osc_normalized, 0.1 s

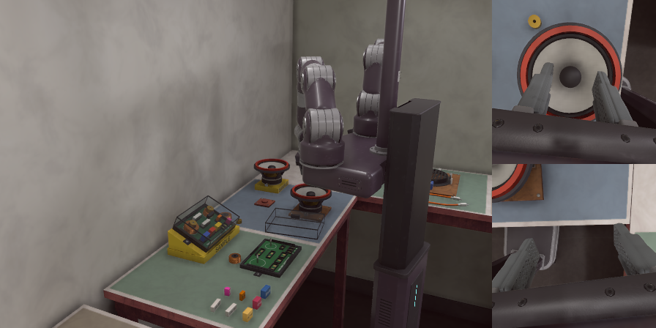R 185 -368 166, 34 11 -93, 32 -95 0, 94. L 303 -201 153, 3 -38 -93, -100 -7 -1, 50. Base. Camera -565 1387 828, 57 -75 -32, -80 -60 -2

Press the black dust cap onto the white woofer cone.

[0.002, -0.001, 0.001, 0.000, 0.000, 0.000, -1.00, -0.030, 0.075, 0.093, -0.002, -0.002, 0.029, -0.50, 0.000, 0.000, 0.000]
